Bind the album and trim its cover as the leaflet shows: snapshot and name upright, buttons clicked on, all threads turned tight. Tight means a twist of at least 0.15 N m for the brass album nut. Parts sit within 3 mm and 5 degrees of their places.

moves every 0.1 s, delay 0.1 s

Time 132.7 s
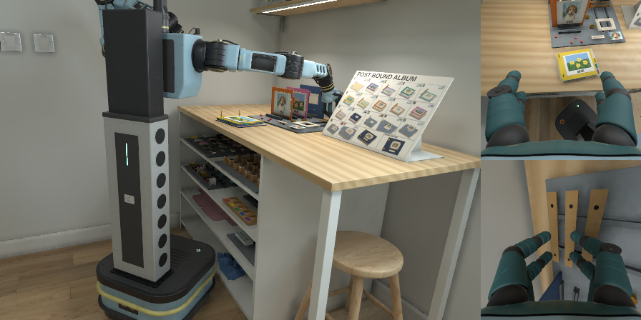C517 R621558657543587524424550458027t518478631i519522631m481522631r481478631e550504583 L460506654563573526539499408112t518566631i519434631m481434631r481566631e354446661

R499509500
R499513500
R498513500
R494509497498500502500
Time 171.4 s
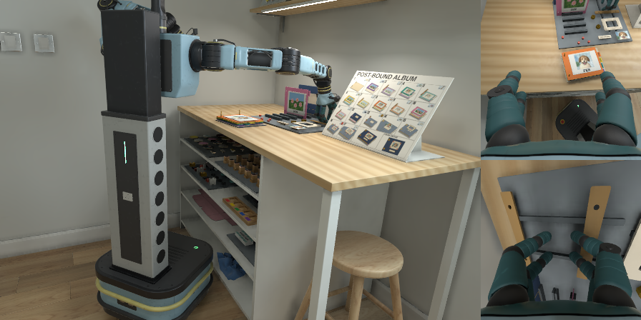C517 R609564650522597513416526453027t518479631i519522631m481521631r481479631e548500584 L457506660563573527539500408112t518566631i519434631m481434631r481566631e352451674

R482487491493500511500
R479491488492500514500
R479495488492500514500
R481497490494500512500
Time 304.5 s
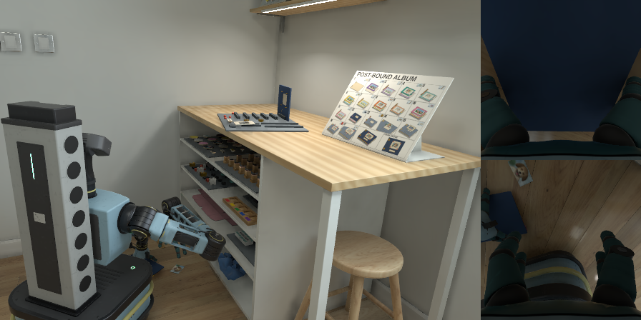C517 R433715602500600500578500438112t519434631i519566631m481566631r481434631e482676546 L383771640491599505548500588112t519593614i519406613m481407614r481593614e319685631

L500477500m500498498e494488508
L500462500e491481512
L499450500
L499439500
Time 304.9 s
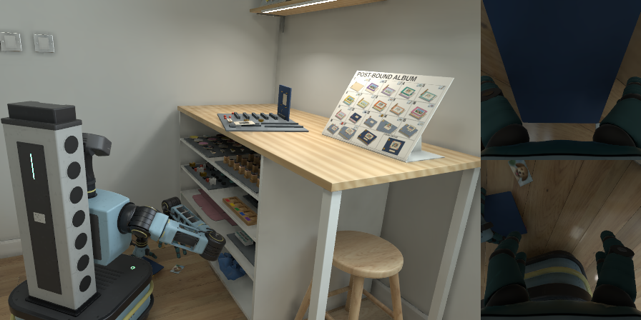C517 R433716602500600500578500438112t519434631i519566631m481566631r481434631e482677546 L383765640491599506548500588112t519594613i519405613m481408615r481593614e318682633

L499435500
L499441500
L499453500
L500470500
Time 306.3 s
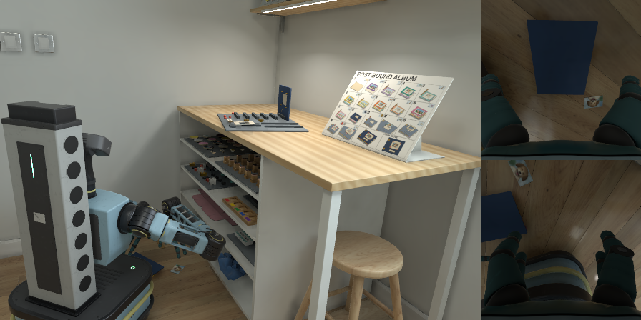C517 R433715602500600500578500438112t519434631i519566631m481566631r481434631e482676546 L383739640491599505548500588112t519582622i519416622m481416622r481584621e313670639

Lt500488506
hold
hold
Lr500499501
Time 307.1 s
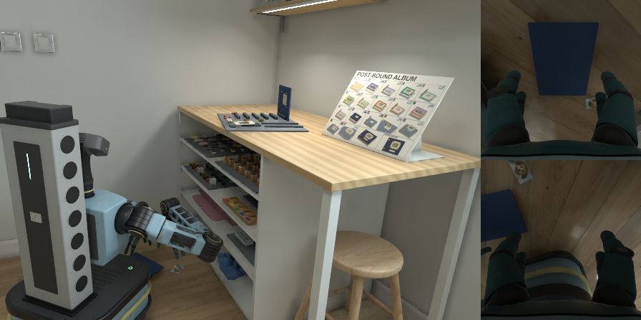C517 R428716599500600500576500435112t519434631i519566631m481566631r481434631e476677542 L380739639491599506551500586112t519566631i519433631m481434631r481566631e310670641

B485549459
B485550459
B487545463
B490535471
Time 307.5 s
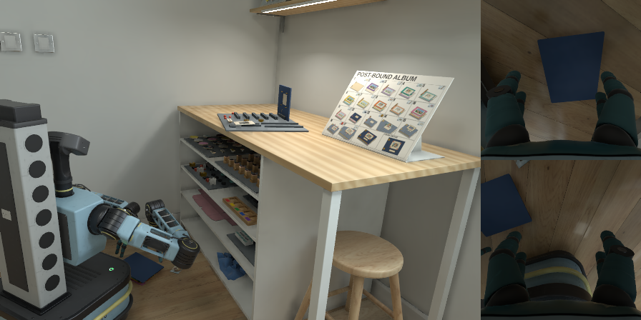C517 R413715592500600500567500426112t519434631i519566631m481566631r481434631e453677529 L370738637492599507561500579112t519566631i519433631m481434631r481566631e301671647

B494520483
hold
hold
hold
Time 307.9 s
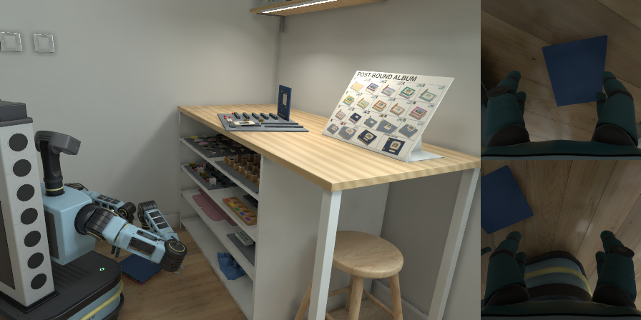C517 R409715590500600500565500424112t519434631i519566631m481566631r481434631e447677526 L368739637492599507564500577112t519566631i519433631m481434631r481566631e299671649

hold
R499506509503499503500 L498498501500503497500
R499513519506497507500 L496498502501507494500
R498522532509495512500 L494497504501512490500
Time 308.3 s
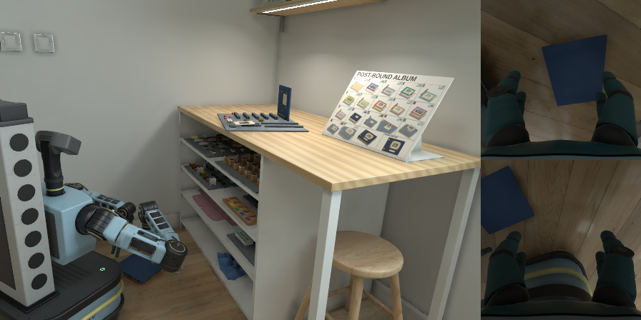C517 R409716591498600501565502424112t519434631i519566631m481566631r481434631e448677526 L368738637494600507565499576112t519566631i519433631m481434631r481566631e298670649

R498528541513494515500 L492496505501516488500
R498532546515494517500 L491495505501518486500
R498534545516493518500 L490495506502519485500
R498534541517493519500 L490495506502520484500
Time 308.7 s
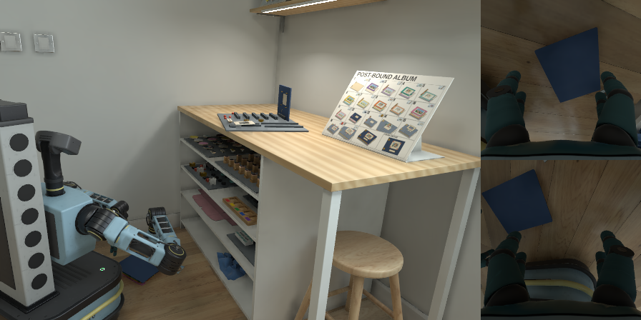C517 R408727606479597514568525431112t519434631i519566631m481566631r481434631e445681527 L365737639511599508577487562112t519566631i519433631m481434631r481566631e286669651

R499534536517493519500 L490495506501520484500
R499533530517494519500 L490495506501520484500
R499531524517494519500 L490495506501520484500
R500530518518494519500 L490496506502520484500
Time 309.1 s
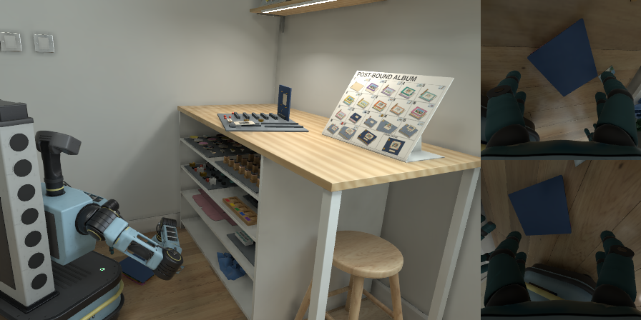C517 R407737617457586527565550443112t519434631i519566631m481566631r481434631e442687526 L363736640529596505586472543112t519566631i519433631m481434631r481566631e273668651

R500528512518494519500 L490497507502520484500
R500526506517494519500 L490499507502519484500
R500524501517494519500 L490501507501519484500
R501522496516494518500 L490503507501519484500
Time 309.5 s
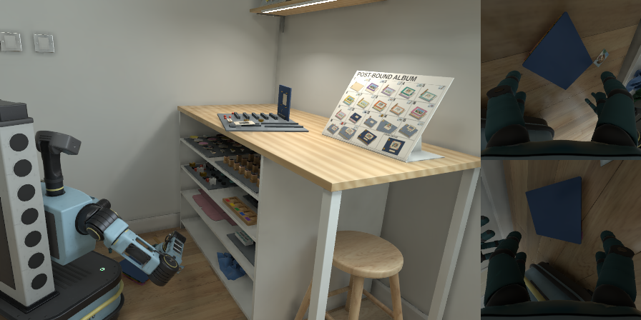C517 R406745620440571537557570457112t519434631i519566631m481566631r481434631e439691525 L360735642544590499587458526112t519566631i519433631m481434631r481566631e264667649

R500519493515494517500 L489505507501520484500
R500515493513495514500 L489507507502520484500
R500512493510497512500 L488510508502520484500
R499508495507498508500 L488514508502520484500
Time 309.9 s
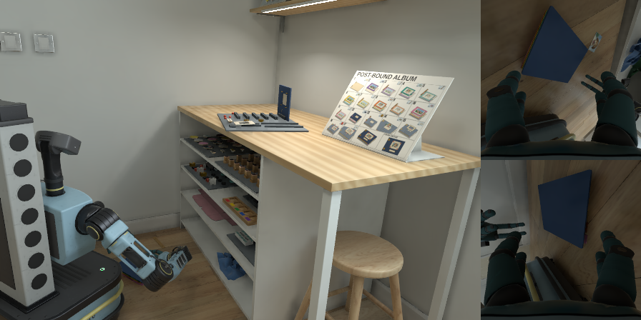C517 R406751618425551542544586474112t519434631i519566631m481566631r481434631e433697524 L357737644559580487581441504112t519566631i519433631m481434631r481566631e253667645

L488518509502520484500
L487522509502520484500
L487525510502519484500
L487527509502519484500
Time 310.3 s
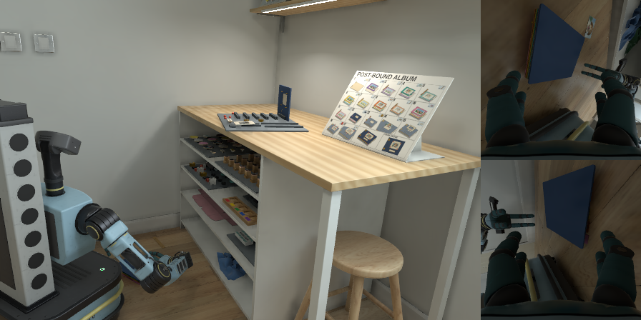C517 R406752617423547543541588477112t519434631i519566631m481566631r481434631e432699524 L353744647567570474569429486112t519566631i519433631m481434631r481566631e250671642

L488527508502518484500
L490523506502516486500
L492517505501512488500
L495510503
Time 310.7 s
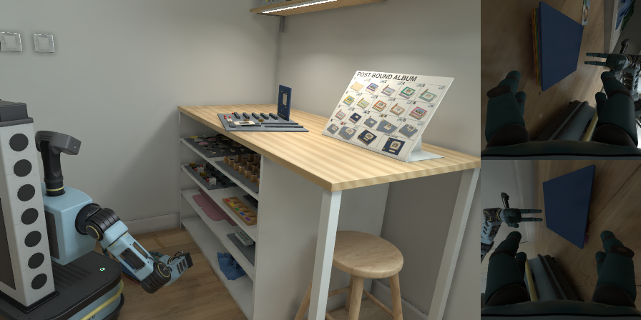C517 R406752617423547543541588477112t519434631i519566631m481566631r481434631e432699524 L350751649571560462554420474112t519566631i519433631m481434631r481566631e252679639

hold
L499502500
hold
hold
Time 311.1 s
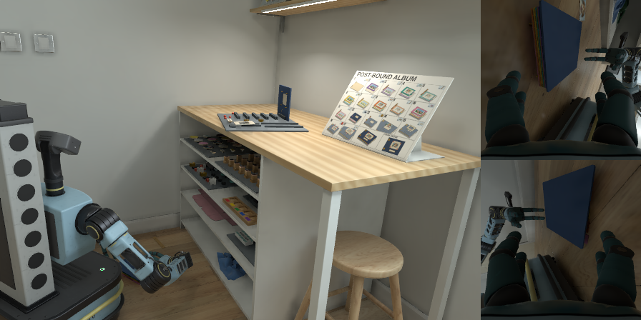C517 R406752617423547543541588477112t519434631i519566631m481566631r481434631e432699524 L349753649572557460550418473112t519566631i519433631m481434631r481566631e253681639

hold
hold
hold
R501500500
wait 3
L503503504499501497500t500494500i500506500m500506500r500494500
L506507508497501493500t500487500i500513500m500512500r500488500
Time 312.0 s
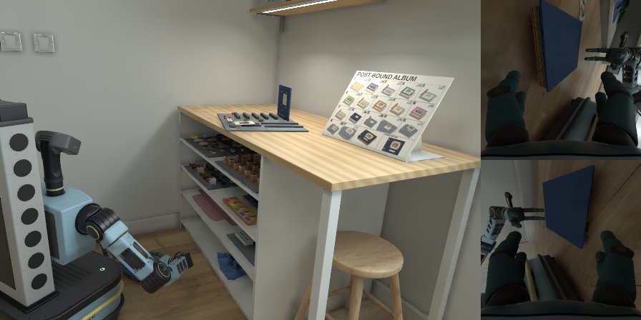C517 R406752617423547543541588477112t519434631i519566631m481566631r481434631e432699524 L349753649572557460550418472112t519566631i519434631m481434631r481566631e253681639

L510512513494501489500i500512500m500512500r500488500
L512514516493501486500t500493501i500512502m500512502r500488502
L513515515493500486500t500498500i500503500m500503500r500498500
L513514512494500488500t500490501i500513501m500513501r500488501
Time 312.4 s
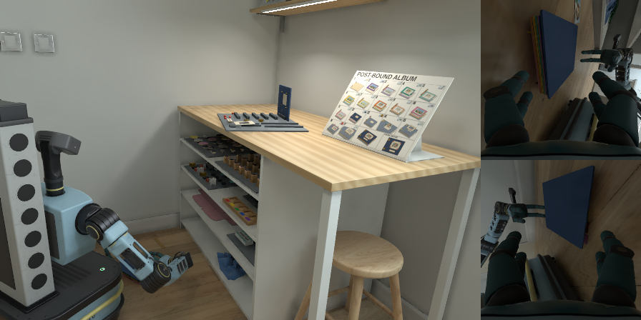C517 R406752617423547543541588477112t519434631i519566631m481566631r481434631e432699524 L352756653577546456540411477089t519553632i519448632m481448632r481552632e262689637

L512513506496499491500t500481500i500526499m500526499r500474499
L511511501t500502500i500497499m500497499r500503499
L509509498t500509499
L508508497
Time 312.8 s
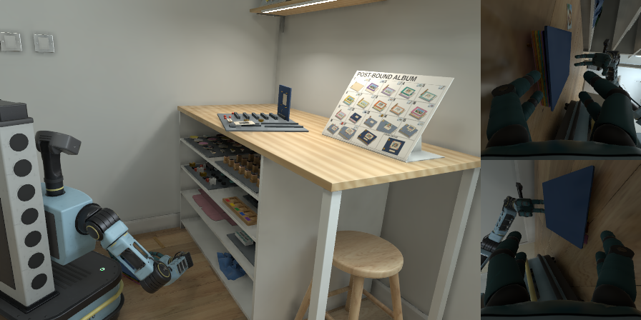C517 R406752617423547543541588477112t519434631i519566631m481566631r481434631e432699524 L356760655581536454531407482063t519542632i519462632m481463632r481538633e270694636

L505505498500500500500
hold
L501501499
hold
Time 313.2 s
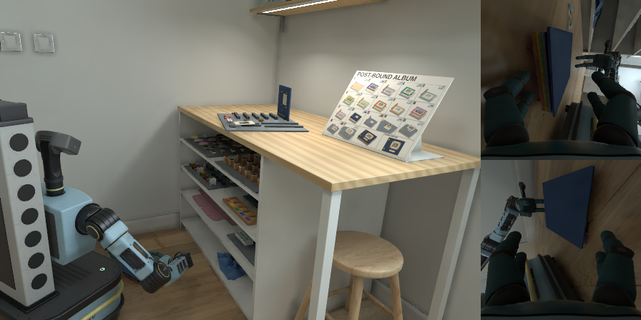C517 R406752617423547543541588477112t519434631i519566631m481566631r481434631e432699524 L358762654581536454531407482089t519553631i519447631m481448631r481553631e273695635

hold
hold
R496502507 L502500499
R492505515 L504500498
R488508521 L506500497
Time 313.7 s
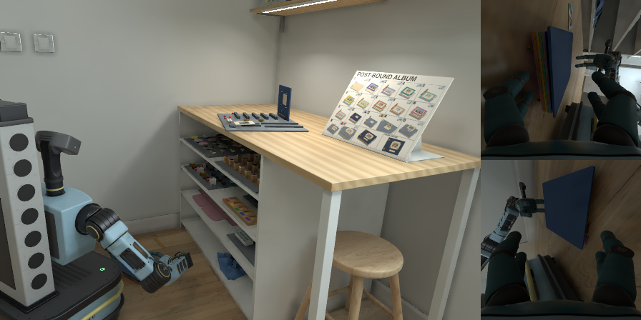C517 R405753619423547543541588477112t519434631i519566631m481566631r481434631e431699526 L358762654581536454531407482089t519553631i519447631m481448631r481553631e273695635

R487509523 L507500497
R487509521 L507500497
R487507518 L506500496
R488506513 L506499496
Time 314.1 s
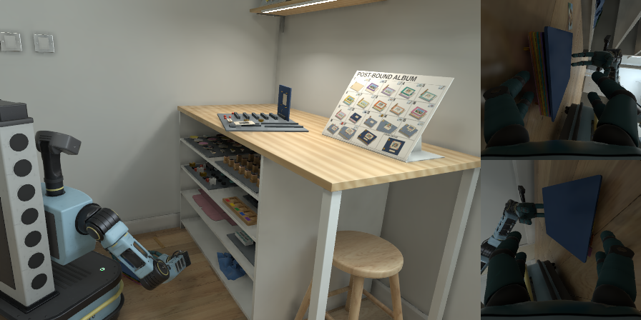C517 R402755625423546543541589478112t519434631i519566631m481566631r481434631e429701532 L360762653581536454531407482089t519553631i519447631m481448631r481553631e274695635

R489503509 L506499496
R492502506 L506499497
L506499497
L506499496
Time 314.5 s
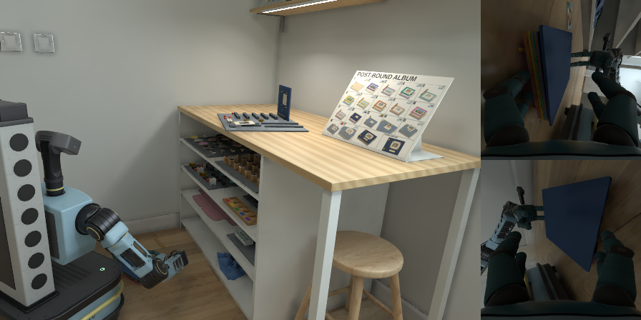C517 R399757628423547543541588477112t519434631i519566631m481566631r481434631e427702535 L362762652581536454531407482090t519553631i519447631m481447631r481553631e275696635

L506499496
hold
hold
Li500501500
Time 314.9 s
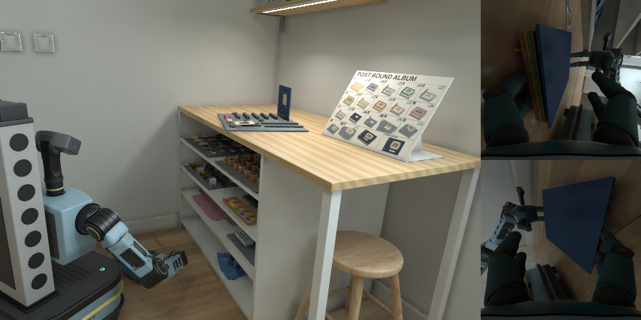C517 R398757629423547543541588477112t519434631i519566631m481566631r481434631e427702535 L364762651581536454531407482091t519553631i519446631m481446631r481553631e275696635

hold
Li500502500
Lm500502501
hold
Lt500494500m500501501r500495500
Lt500488500m500501500r500489500
Lt500488500i500501501m500499500r500489500
Lt500488500r500489500
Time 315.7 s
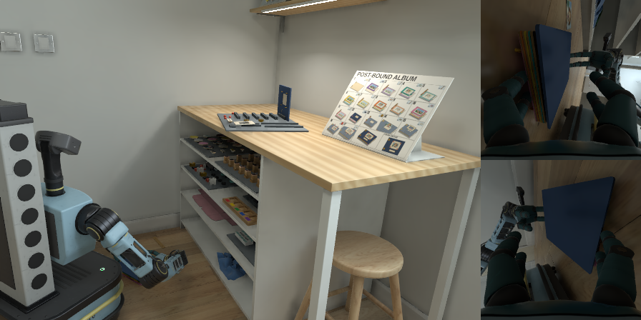C517 R398757629423547543541588477112t519434631i519566631m481566631r481434631e427702535 L364762651581536454531407482082t519544631i519446631m481446631r481547631e275696635

L500499500t500490500r500489500
L500499500t500495500i500501500r500490500
Lt500496500i500500499r500495500
Lt500499500i500501500m500501500r500500499
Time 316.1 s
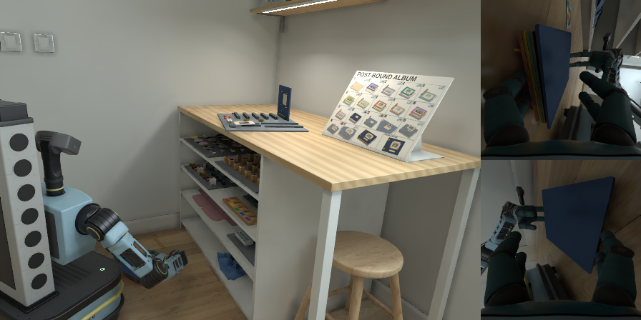C517 R398757629423547543541588477112t519434631i519566631m481566631r481434631e427702535 L364762651581536454531407482073t519534631i519445631m481445631r481535632e275696635

Lt500492499i500514502m500513502r500489498
Lt500481495i500533500m500532499r500472492
Lt500472490i500549493m500549493r500459483
Lt500477490i500545489m500545489r500465483
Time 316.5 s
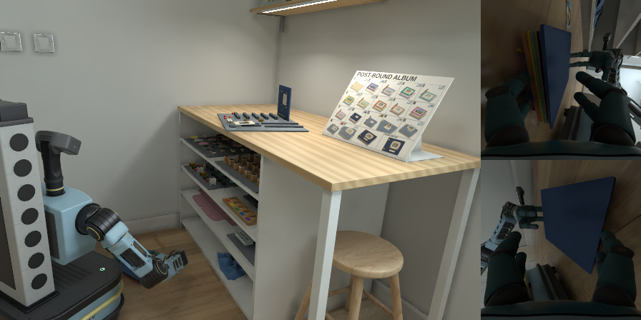C517 R398757629423547543541588477112t519434631i519567631m481567631r481434631e427702535 L364762651581536454531407482053t519525630i519456632m481456633r481524630e275696635

Lt500517505i500498499m500498499r500521506
Lt500524506m500496499r500526506
Ri500498501 Lt500526505i500494499m500494499r500528505
Rm500498501 Lt500509501r500513501
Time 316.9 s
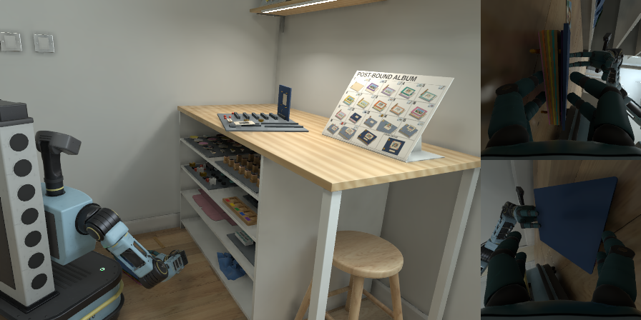C517 R398757629423547543541588477112t519434631i519567631m481567631r481434631e427702535 L364762651581536454531407482046t519531631i519469631m481469631r481529631e275696635

Ri500498501 Lt500499500m500498499r500501500
Ri500498500m500499500 Lt500495500r500496500
Ri500498500 Li500502500m500501500r500496500
Li500503500m500502500r500497500
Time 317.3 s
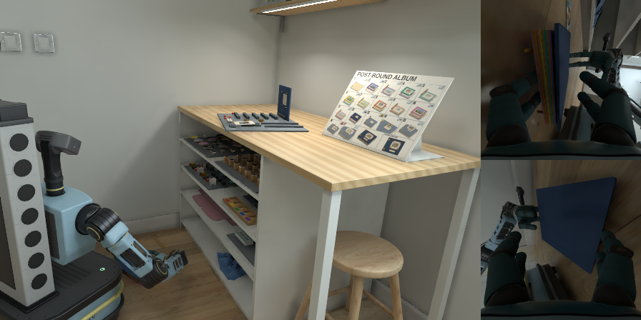C517 R398757629423547543541588477112t519434631i519566631m481566631r481434631e427702535 L364762651581536454531407482053t519533631i519464631m481465630r481534631e275696635

Li500504500m500503500
Li500505500m500504500
Li500505500m500504500
Li500505500m500504500
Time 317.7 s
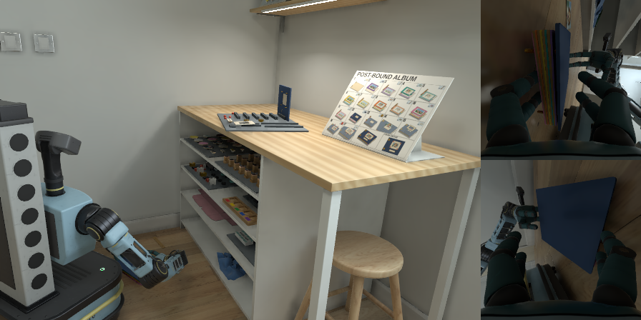C517 R398757629423547543541588477112t519434631i519566631m481566631r481434631e427702535 L364762651581536454531407482050t519533631i519466631m481466631r481532631e275696635

Lm500504500
Ri500498501 Li500504500
Li500504500
hold
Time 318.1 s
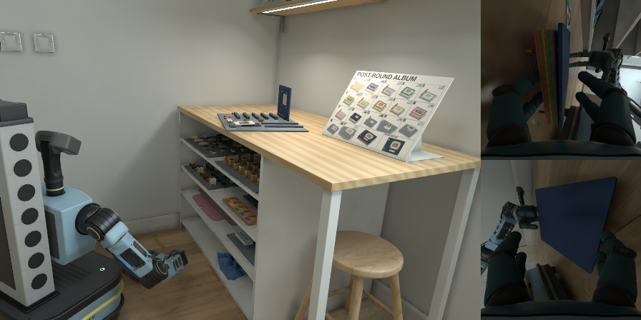C517 R398757629423547543541588477112t519434631i519566631m481567631r481434631e427702535 L364762651581536454531407482048t519533631i519468631m481468631r481532631e275696635

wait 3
Rm500499501 Lm500502501
hold
hold
Lt500497500m500502500r500497500
Ri500498502 Lt500495500i500501500m500501500r500495500
Lt500495500m500501499r500495500
Lt500494500i500501500r500495500
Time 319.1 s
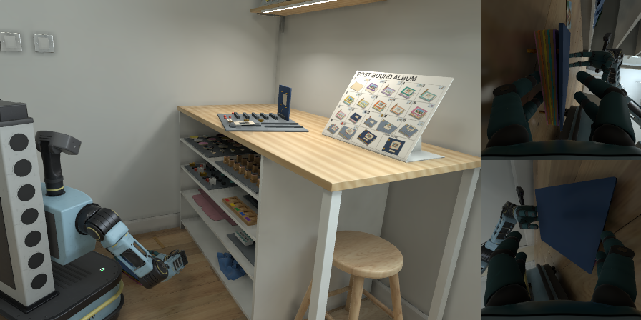C517 R399757629423547543541588477112t519434631i519566631m481567631r481434631e427702535 L364762651581536454531407482045t519529631i519468631m481469632r481529631e275696635

Ri500498501m500498500 Lt500494500i500501500r500495500
Lt500494500i500501500m500501500r500494500
Ri500498500 Lt500494500r500494500
Lt500494500i500501500m500501500r500494500
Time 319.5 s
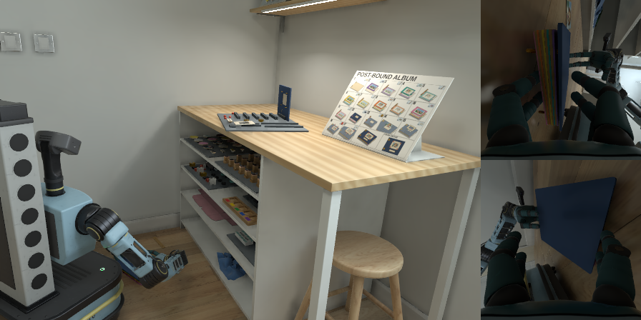C517 R399757629423547543541588477112t519434631i519566632m481566631r481434631e427702535 L364762651581536454531407482039t519522631i519467631m481468631r481523631e275696635

Lt500494500i500501500m500501500r500494500
Lt500494500i500501500r500494500
Lt500494500m500501500r500494500
Ri500498500 Lt500494500i500501500r500494500
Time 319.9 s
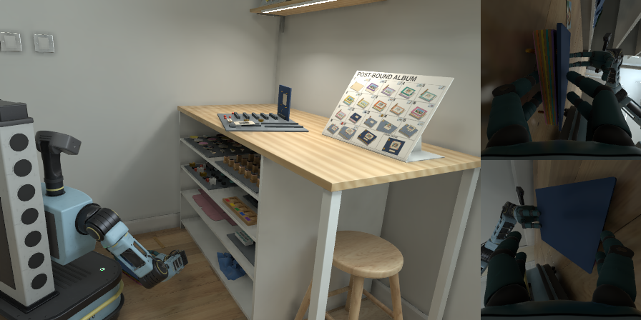C517 R398757629423547543541588477112t519434631i519566631m481566631r481434631e427702535 L364762651581536454531407482031t519514631i519466632m481467632r481516631e275696635

Lt500494500m500501500r500494500
Lt500494500r500494500
Rm500500501 Lt500499500i500501500m500501500r500494500
Lt500500499i500500499m500501499r500494499
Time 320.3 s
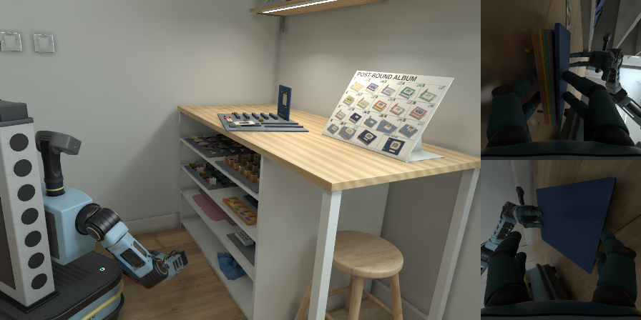C517 R398757629423547543541588477112t519434631i519565631m481566631r481434631e427702535 L364762651581536454531407482028t519509632i519464632m481465632r481509632e275696635

Ri500499501 Lt500495498i500505499m500505499r500496498
Lt500484492i500525494m500524494r500480488
Rm500499500 Lt500475485i500541485m500541485r500467476
Lt500472481i500548478m500548478r500463469
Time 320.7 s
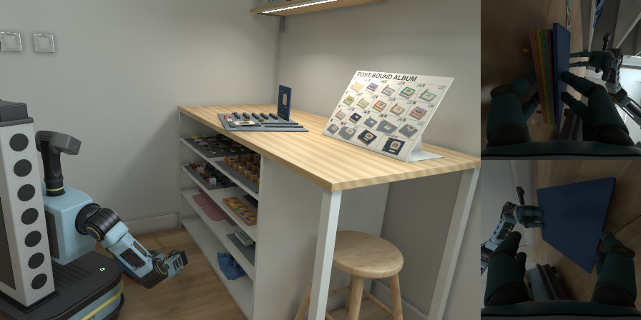C517 R398757629423547543541588477112t519434631i519565631m481566632r481434631e427702535 L364762651581536454531407482025t519506630i519465631m481466631r481506630e275696635

Ri500501500m500500499 Lr500464470
Lr500465471
Lt500474483i500547479r500465472
hold
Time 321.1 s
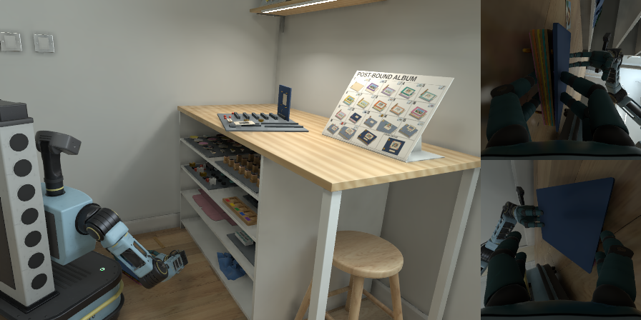C517 R398757629423547543541588477112t519434631i519566631m481566631r481434631e427702535 L364762651581536454531407482023t519505630i519466631m481467631r481505629e275696635

hold
hold
hold
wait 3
R509492494t500508500i500491500m500491500r500508500 L502493499502500504500
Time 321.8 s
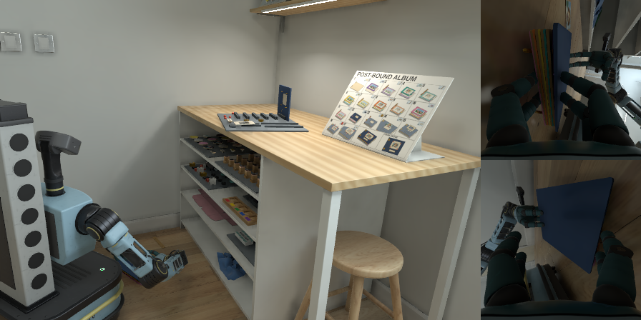C517 R398757629423547543541588477112t519434631i519567631m481566631r481434631e427703535 L364762651581536454531407482022t518505630i519466631m481467631r481505629e275696635

R519484489t500512500i500488500m500487500r500512500 L505485497504500508500
R530475484499500499500t500511500i500489500m500488500r500511500 L509477495507500513500
R535467482499500498500t500511500i500490500m500488500r500510500 L512472493509500516500r500466473e482467523
R535458483497501496500t500511500i500490500m500488500r500510500 L515467491510500519500
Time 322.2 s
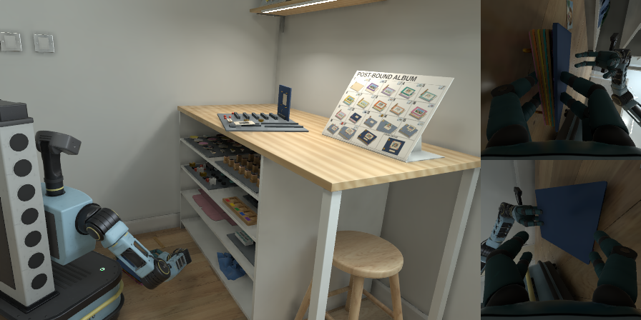C517 R406750624424548543542588477090t519448631i519554632m481552631r481446632e431699530 L366757650576548457541412476022t519505630i519466631m481467631r481505629e270690639

R532450487496502494500t500511500i500490500m500488500r500510500 L517465489511500520500
R527443492494503492500t500510500i500490500m500490500r500510500 L520463487512500521500
R523439495493504490500t500504500i500490500m500495500r500510500 L521463486512500521500
R521437497492504489500t500504500i500497500m500496500r500503500 L522463486512500521500
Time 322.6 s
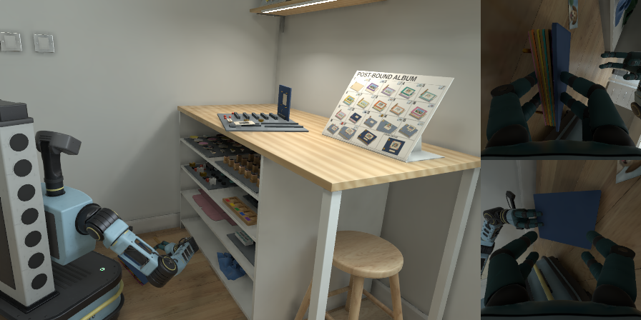C517 R415736621428555543547583471068t519460632i519544632m481541631r481456632e438692525 L371748647565566463557425467022t519505630i519466631m481468631r481505629e269679646

R520436498492504488500i500496500m500498500r500504500 L522463487511499521500
R519436499492504488500i500497499m500495499r500503499 L523459487509495521500
R519436499492505488500t500508499i500487499m500487499r500513499 L522456488506491520500
R519435499492505488500t500503500i500497500m500496500r500503500 L520455489503487519500
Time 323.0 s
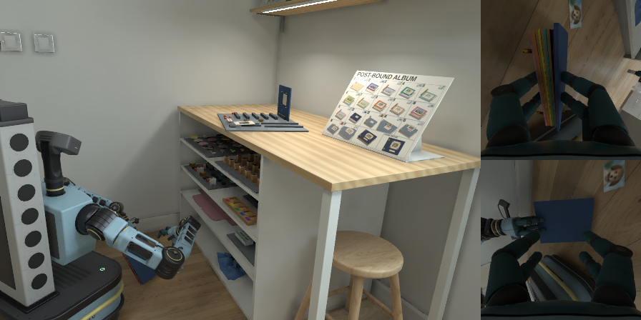C517 R422714620440569540557572460056t519464631i519536631m481535631r481464631e446679523 L379735642547585474575447461022t519505630i519466631m481468631r481505630e282660654

R519436499492505488500t500498500i500502500m500503501r500498500 L517457491500484516500
R519436499492504488500i500505500r500495500 L513463492499485513500
R519438499492505489500m500505500 L509471494498488510500
R516446499493504490500 L506481496499492506500
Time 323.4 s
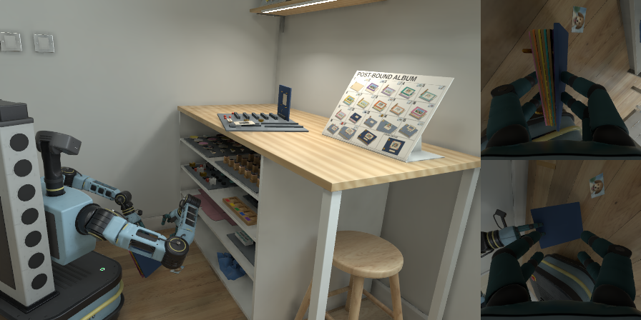C517 R429694620452580536563560451059t519462631i519537631m481537631r481463631e450671527 L383723639536591481588460474022t519505630i519466631m481468631r481505630e291651654

R512458499495503492500
R507473499497502495500
hold
L500498500499500499500
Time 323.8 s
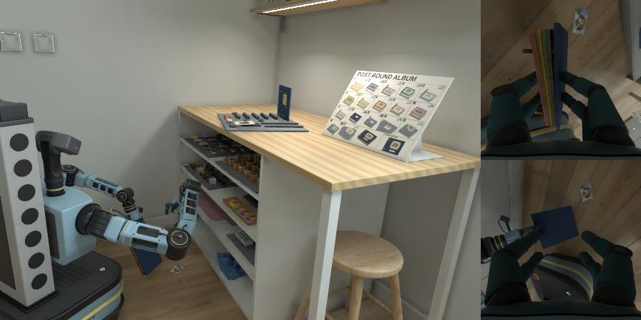C517 R432683620459585534565553447060t519462631i519538631m481538631r481462631e451667531 L384721639534592482590463478022t519505630i519466631m481468631r481505630e292649654

hold
hold
R500499500
L499498500
L499497500499496500500
